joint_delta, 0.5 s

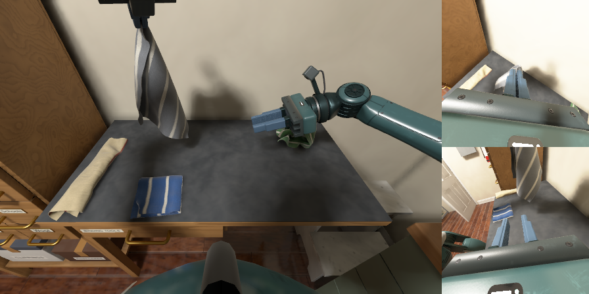R joints 71 53 -71 96 142 -53 -68, 486 -91 1032, 2 95 -32, 100 -2 -1, 26. L joints 150 22 -121 97 -89 82 -91, 527 154 1242, 71 34 -62, 43 -91 -1, 2. Torso joints 356. Base. Head 0 42. Camera 113 0 1290, 74 0 -67, 0 -100 0

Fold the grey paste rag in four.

L500500500500500500500502
